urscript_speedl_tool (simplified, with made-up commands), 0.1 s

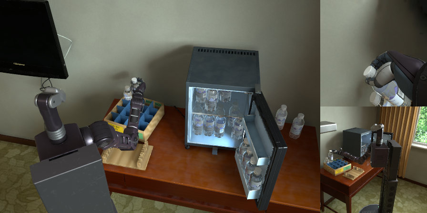R -193 1175 1579, -57 4 82, 82 -2 57, 24, tips 12 18 104, 20 55 105, 5 53 105, -9 36 47, -18 35 43. Base. Camera 1425, -2 66 75, 100 3 0

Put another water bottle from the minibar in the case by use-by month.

speedl(in_tool([-0.026, -0.006, -0.008, 0.00, 0.00, 0.00]), a=5)
rq_move(226)
set_thumb([0.000, 0.000, 0.000])
set_index([0.000, 0.000, 0.000])
set_middle([0.000, 0.000, 0.000])
set_ring([0.000, 0.000, 0.000])
set_little([0.000, 0.000, 0.000])
set_base([0.000, 0.000, 0.00])
